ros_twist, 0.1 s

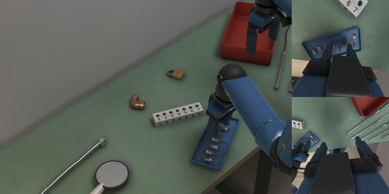R 545 -197 1012, 0 0 -100, 0 -100 0, 94. L 492 50 865, 17 0 -98, 0 -100 0, 45. Camera -166 815 1965, 57 -44 -69, -65 -75 -7

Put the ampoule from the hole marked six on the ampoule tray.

right_twist: {linear: {x: 0.000, y: 0.000, z: 0.000}, angular: {x: 0.00, y: 0.00, z: 0.00}}
right_gripper: {position: 0.094}
left_twist: {linear: {x: -0.003, y: 0.000, z: 0.139}, angular: {x: 0.00, y: 0.00, z: 0.00}}
left_gripper: {position: 0.045}
